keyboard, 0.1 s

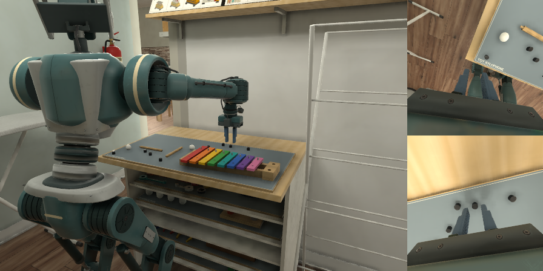R 122 412 1291, 1 100 0, 88 -1 -47, 28. L -475 331 1219, 0 100 0, 95 0 -31, 28. Base. Camera 460, -1 29 96, 100 2 0

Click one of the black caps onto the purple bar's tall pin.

R> f7
